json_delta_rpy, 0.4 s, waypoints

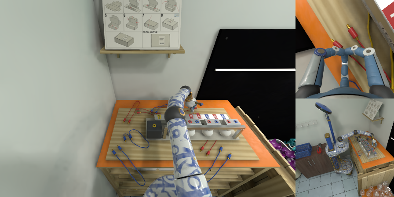R 728 -225 900, 18 -47 -86, -30 81 -50, 0, tips 0 -6 134, 7 4 136, -7 4 135. Base. Head 0 40. Camera 25 151 1602, 76 0 -64, 0 -100 0

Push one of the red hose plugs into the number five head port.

{"arm": {"position": {"x": 0.3, "y": -0.2, "z": 14.8}, "rotation": {"roll": -0.1, "pitch": 0.0, "yaw": 0.0}, "thumb": {"thumb_x": 0.0, "thumb_y": 9.8, "thumb_z": -6.9}, "index": {"index_x": -13.9, "index_y": -7.7, "index_z": -10.9}, "middle": {"middle_x": 13.9, "middle_y": -7.6, "middle_z": -10.8}}, "base": {"forward": 0.0, "left": -0.1, "turn_left": 0.0}}
